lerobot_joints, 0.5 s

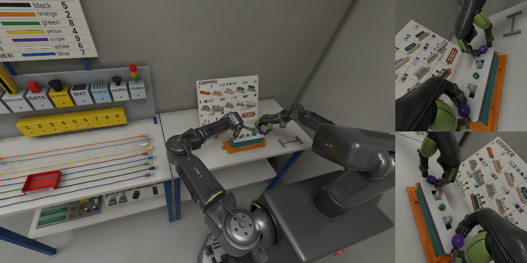R joints 67 57 -62 104 75 -65 8, 517 -221 95, -1 -1 -100, 81 58 -2, 27, tips 15 25 124, 23 67 125, 6 67 125, -10 41 60, -22 40 54. L joints 88 20 -91 92 68 -57 34, 519 -49 96, 1 1 -100, -71 70 0, 24, tips 14 -27 124, 23 -65 125, 6 -65 124, -10 -43 56, -22 -42 51. Torso joints 351. Base. Camera -40 387 815, 65 -24 -72, -29 -96 7
{"right_j1.pos": 66.6, "right_j2.pos": 56.6, "right_j3.pos": -62.1, "right_j4.pos": 103.7, "right_j5.pos": 74.5, "right_j6.pos": -64.8, "right_j7.pos": 7.9, "right_grip.pos": 28, "right_thumb_x.pos": 15.1, "right_thumb_y.pos": 25.4, "right_thumb_z.pos": 124.4, "right_index_x.pos": 23.4, "right_index_y.pos": 66.9, "right_index_z.pos": 124.9, "right_middle_x.pos": 6.2, "right_middle_y.pos": 67.0, "right_middle_z.pos": 124.9, "right_ring_x.pos": -10.3, "right_ring_y.pos": 41.2, "right_ring_z.pos": 60.1, "right_little_x.pos": -22.1, "right_little_y.pos": 40.4, "right_little_z.pos": 54.3, "left_j1.pos": 88.1, "left_j2.pos": 19.8, "left_j3.pos": -90.6, "left_j4.pos": 92.5, "left_j5.pos": 67.7, "left_j6.pos": -57.3, "left_j7.pos": 34.3, "left_grip.pos": 25, "left_thumb_x.pos": 14.2, "left_thumb_y.pos": -26.6, "left_thumb_z.pos": 124.1, "left_index_x.pos": 23.2, "left_index_y.pos": -65.4, "left_index_z.pos": 124.8, "left_middle_x.pos": 5.7, "left_middle_y.pos": -65.5, "left_middle_z.pos": 124.5, "left_ring_x.pos": -10.1, "left_ring_y.pos": -43.0, "left_ring_z.pos": 56.0, "left_little_x.pos": -21.9, "left_little_y.pos": -41.6, "left_little_z.pos": 51.1, "t1.pos": 351.4, "forward.pos": 0.0, "left.pos": 0.0, "turn_left.pos": 0.0}

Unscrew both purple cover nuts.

{"right_j1.pos": 60.7, "right_j2.pos": 46.9, "right_j3.pos": -56.0, "right_j4.pos": 112.8, "right_j5.pos": 41.8, "right_j6.pos": -92.8, "right_j7.pos": 62.8, "right_grip.pos": 19, "right_thumb_x.pos": 15.1, "right_thumb_y.pos": 30.4, "right_thumb_z.pos": 124.4, "right_index_x.pos": 23.4, "right_index_y.pos": 64.0, "right_index_z.pos": 124.9, "right_middle_x.pos": 6.2, "right_middle_y.pos": 63.0, "right_middle_z.pos": 124.9, "right_ring_x.pos": -10.2, "right_ring_y.pos": 40.2, "right_ring_z.pos": 66.0, "right_little_x.pos": -20.6, "right_little_y.pos": 39.1, "right_little_z.pos": 59.2, "left_j1.pos": 81.7, "left_j2.pos": 15.1, "left_j3.pos": -79.3, "left_j4.pos": 71.3, "left_j5.pos": 101.8, "left_j6.pos": -65.9, "left_j7.pos": -39.9, "left_grip.pos": 24, "left_thumb_x.pos": 15.3, "left_thumb_y.pos": -25.6, "left_thumb_z.pos": 124.6, "left_index_x.pos": 23.5, "left_index_y.pos": -66.9, "left_index_z.pos": 125.1, "left_middle_x.pos": 5.9, "left_middle_y.pos": -61.3, "left_middle_z.pos": 125.7, "left_ring_x.pos": -10.1, "left_ring_y.pos": -40.0, "left_ring_z.pos": 66.0, "left_little_x.pos": -20.9, "left_little_y.pos": -38.6, "left_little_z.pos": 60.1, "t1.pos": 351.6, "forward.pos": 0.0, "left.pos": -0.1, "turn_left.pos": 0.0}
